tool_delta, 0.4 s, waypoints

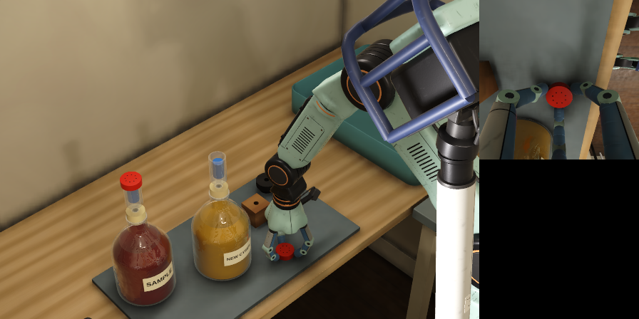R 71 1337 1253, -1 100 0, 21 1 -98, 42, tips 0 -28 147, 25 14 147, -25 14 147. Camera 2145, -2 65 76, 100 2 0

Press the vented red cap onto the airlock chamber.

R500500500500500500479t500530485i465480478m534480478
